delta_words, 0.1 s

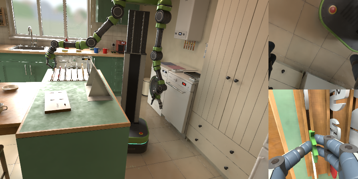R -781 455 1679, 12 99 4, 94 -13 32, 0, tips 0 -8 144, 12 8 147, -12 8 147. L 323 798 1725, 6 100 -8, -62 10 78, 126, tips 0 75 145, 12 -74 147, -12 -74 147. Base. Camera 1427, 3 34 94, 100 -9 0

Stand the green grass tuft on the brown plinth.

R up 36 tipaway 0t500522487i500481490m500481490 L right 0 B500500500
